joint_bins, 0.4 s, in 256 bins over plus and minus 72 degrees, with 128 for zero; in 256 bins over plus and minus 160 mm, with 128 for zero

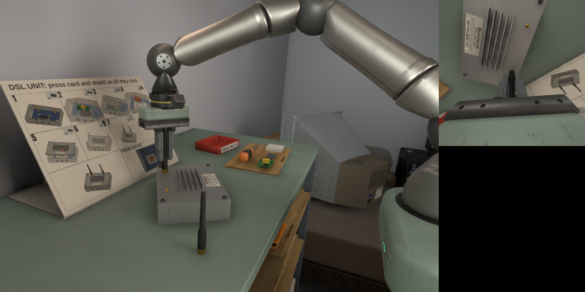R joints 24 52 52 83 -43 66 -114, 633 76 94, 0 0 -100, 51 86 0, 14. Torso joints 476. Base. Camera 228 651 322, 39 -88 -28, -91 -42 4

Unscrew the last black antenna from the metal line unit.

130 131 133 128 123 131 95 59 128 128 128 128
